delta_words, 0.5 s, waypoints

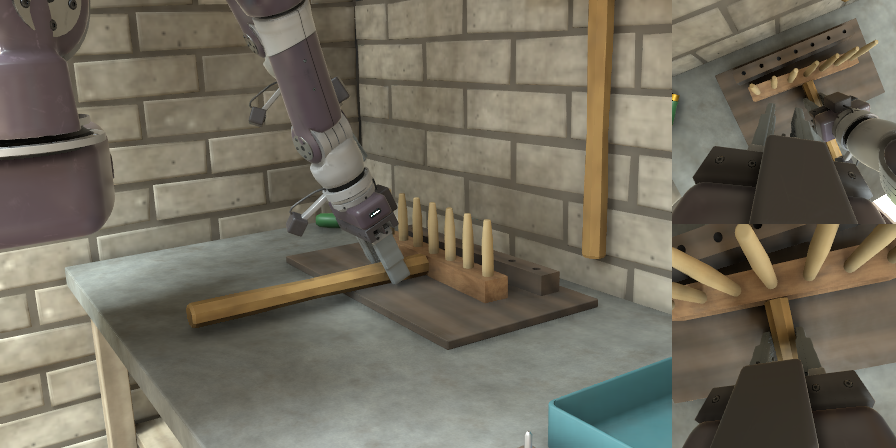R 62 317 1023, 39 90 18, 42 0 -91, 33. L 20 167 1117, 52 85 -5, -9 0 -100, 25. Base. Camera 348, -1 23 97, 100 5 0

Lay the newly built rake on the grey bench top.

R right 1 up 18 near 1 tipaway 0 close 13 L right 0 B500500500
